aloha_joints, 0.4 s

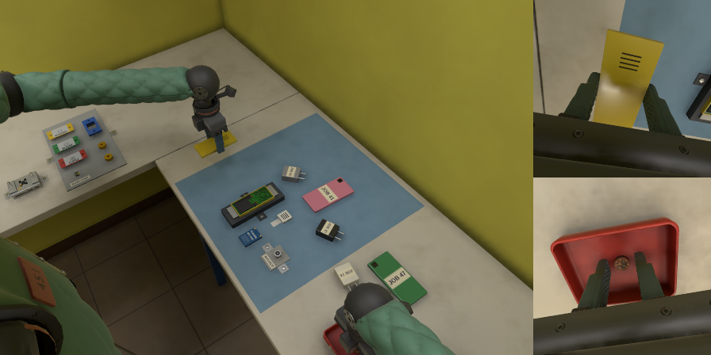R joints 69 66 -109 126 58 -65 84, 500 -314 17, 0 1 -100, -25 -97 -1, 30. L joints 43 54 -59 110 63 -90 34, 682 309 96, 0 0 -100, -25 -97 0, 52. Torso joints 858. Camera 201 -411 922, 44 48 -76, 68 -73 -6
[0.756, 0.944, -1.023, 1.923, 1.100, -1.577, 0.594, 0.47, 1.197, 1.145, -1.905, 2.197, 1.006, -1.137, 1.460, 0.28, 0.858]

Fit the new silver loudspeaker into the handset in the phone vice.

[0.756, 0.945, -1.023, 1.925, 1.101, -1.578, 0.595, 0.38, 1.250, 1.164, -1.905, 2.240, 1.044, -1.171, 1.461, 0.28, 0.857]
